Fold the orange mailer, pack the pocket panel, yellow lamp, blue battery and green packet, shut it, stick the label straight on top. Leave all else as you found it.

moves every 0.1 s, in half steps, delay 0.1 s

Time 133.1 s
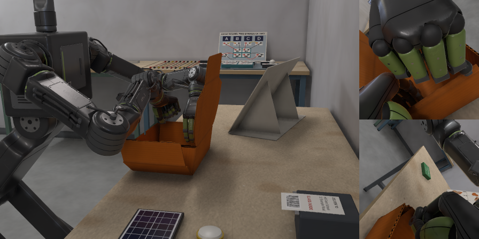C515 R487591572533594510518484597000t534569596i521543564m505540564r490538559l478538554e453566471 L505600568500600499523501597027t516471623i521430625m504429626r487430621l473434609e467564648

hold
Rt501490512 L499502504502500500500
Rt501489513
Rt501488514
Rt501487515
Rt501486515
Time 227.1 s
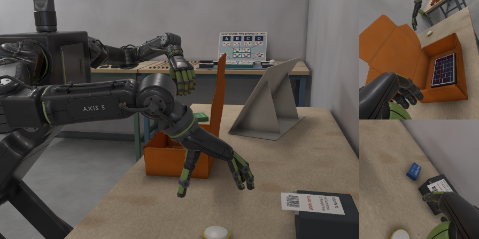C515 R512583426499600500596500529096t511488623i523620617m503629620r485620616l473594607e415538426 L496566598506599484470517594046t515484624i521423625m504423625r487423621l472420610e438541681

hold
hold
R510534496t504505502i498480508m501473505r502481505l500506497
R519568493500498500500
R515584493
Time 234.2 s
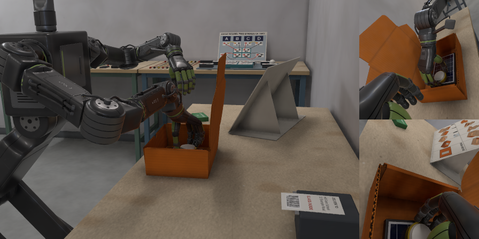C515 R500602551502600501565498576045t516515624i521572625m505578625r487571620l473574609e453556462 L496566598506599484470517594046t515484624i521423625m504423625r487423621l472420610e438541681

R497516494499500504500
hold
R495514497t498509499m500496499
R495508497t499503500m500499500r500500501
R495502497t500499500i500501500m500501500r500501500l500501500
R497502496t500497500i500504500m500503500r500503500l500504500
R497502496t500495500i500506500m500505500r500505500l500506500
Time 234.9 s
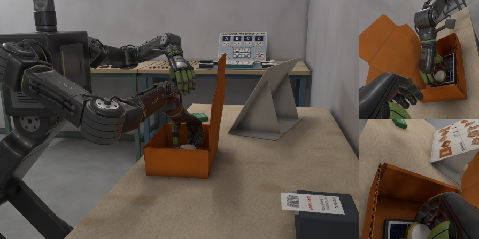C515 R500602551501600501565499576048t516513624i521573625m505579625r487572619l473574609e453556462 L496566598505599484469517594046t515484624i521423625m504423625r487423621l472420610e438541681

Rt499487499i500516500m500513500r500514503l500517499
Rt499490500m500509500r500518501l500514499
Rt499495500r500513501
Ri500503500r500505500l500502499
Rl500501500
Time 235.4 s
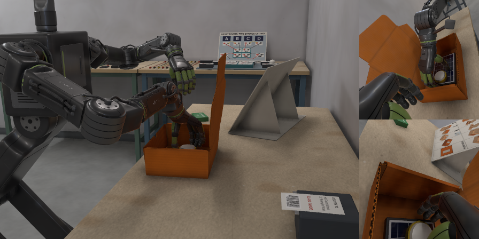C515 R500603551500600500565500576072t515503624i521590625m504590625r487591621l473592608e453556462 L496566598506599484470517594046t515484624i521423625m504423625r487423621l472420610e438541681

Rt500501500l500499501
R498474498l500499501 L489498506502492502500
R496432499l499500500 L473498519505480503500
R496400499l500501500 L460496527509472505500
R494392499 L456496527509468507500
R487404482500502500500e508444487 L458498527509468507500
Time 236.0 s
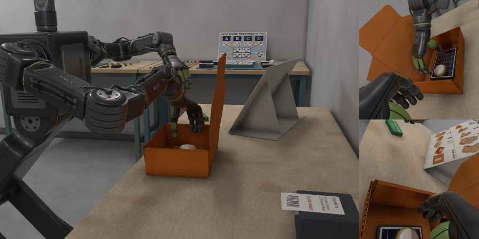C515 R500588551500600500566499575072t515503624i521590625m504590625r487590622l473591608e455550461 L490566603505599490455511588046t515484624i521423625m504423625r487423621l472420610e431533685

R475424455500506500500 L460500529509468507500
R461448431500510500500 L458498527509470507500
R450470417500512500500 L457496525511470506500e445436499
R445484410500514500500 L467498520509476505500
R445492410500514502500
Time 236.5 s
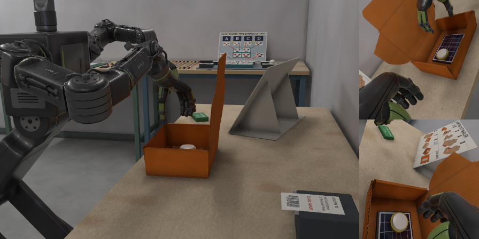C515 R491572535501600501572499570072t515503624i521590625m504590625r487590622l473592608e449540449 L479566611500600500430501572046t515484624i521423625m504423625r487423621l472420610e415513687

R447492411500514502500 L496498503
R447492411498514500500 L500498500500500500500
R445492412498514500500
R445492410500514502500
R453490408500514502500
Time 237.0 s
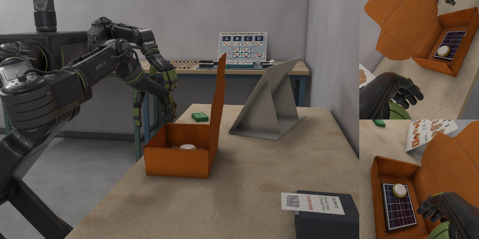C515 R476570511501600500580499559072t515503624i521590625m504590625r487590622l473592608e426538430 L478566612500600500428500570046t515484624i521423625m504423625r487423621l472420610e412510686

R464490404500514502500
R468490402500514502500
R464492404498512500500
R452492415498512500500
R434492430500512500500
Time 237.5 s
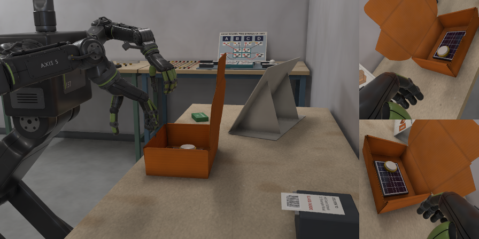C515 R466568485501600500587499549072t515503624i521590625m504590625r487590622l473592608e392530421 L478566612500600500429500570046t515484624i521423625m504423625r487423621l472420610e412510686

R440492453500510500500
R468496479
R495498495500502502500
hold
hold
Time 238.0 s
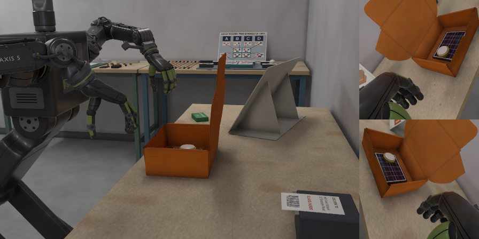C515 R456566476501600500590499543072t515503624i521590625m504590625r487590622l473592608e370522424 L478566612500600500429500570046t515484624i521423625m504423625r487423621l472420610e412510686

R502500500
hold
R502500500 L502498502
hold
hold
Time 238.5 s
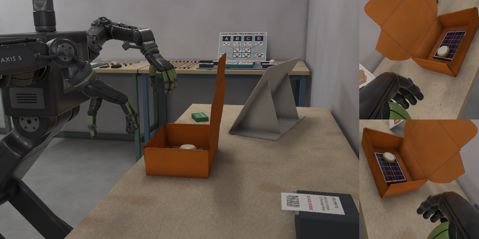C515 R456566476500600500590499543072t515503624i521590625m504590625r487590622l473592608e371522424 L478566612500600500429500570046t515484624i521423625m504423625r487423621l472420610e412510686

hold
R500500500
B501499501
B505493511
B512482528
B520471545
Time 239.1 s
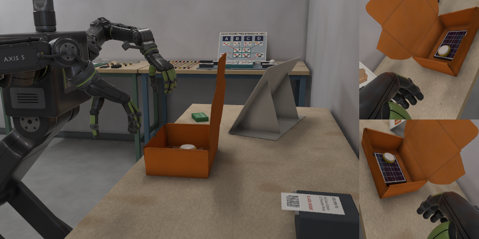C515 R458566477501600500589499545072t515503624i521590625m504590625r487590622l473592608e373522423 L477566613500600500427500568046t515484624i521423625m504423625r487423621l472420610e411510685

B525466553
B524467551
B519473541
B511484524
hold
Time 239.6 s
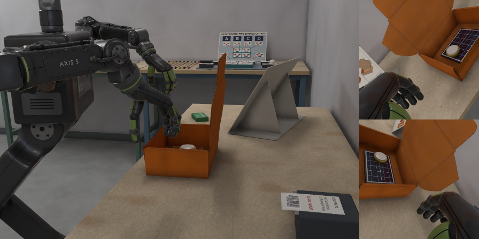C515 R482567470500600501580500560072t515503624i521590625m504590625r487590622l473592608e406522404 L478566607500600501416499555046t515484624i521423625m504423625r487423621l472420610e398510670

hold
hold
hold
hold
hold
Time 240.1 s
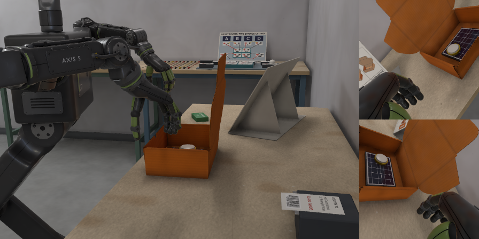C515 R481566472500600500580499560072t515503624i521590625m504590625r487590622l473592608e408522403 L476566609500600500416500554046t515484624i521423625m504423625r487423621l472420610e397510669

hold
hold
hold
R544506496500504500500t500489500i500511500m500512500r500512500l499509496
R586514489500508500500t500485499i500513500m500516500r500516500l499512494
